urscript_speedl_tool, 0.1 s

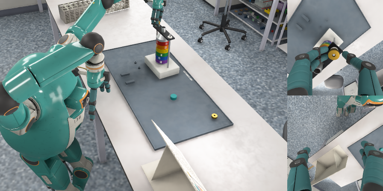R -148 741 828, 0 100 0, 21 0 98, 126, tips 0 -75 146, 12 74 147, -12 74 147. L 88 830 1596, 0 100 1, 39 -1 92, 35, tips 0 27 145, 12 -25 146, -12 -25 147. Base. Camera 1108, 1 65 76, 100 -1 0

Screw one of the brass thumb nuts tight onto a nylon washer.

speedl(in_tool([0.000, 0.000, 0.000, 0.00, 0.00, 0.00]), a=5) # right
rq_move(0) # right
set_thumb([0.000, 0.000, 0.000]) # right
set_index([0.000, 0.000, 0.000]) # right
set_middle([0.000, 0.000, 0.000]) # right
speedl(in_tool([0.009, -0.008, -0.002, 0.00, 0.02, -2.19]), a=5) # left
rq_move(184) # left
set_thumb([0.000, 0.000, 0.000]) # left
set_index([0.000, 0.000, 0.000]) # left
set_middle([0.000, 0.000, 0.000]) # left
set_base([0.000, 0.000, 0.00])
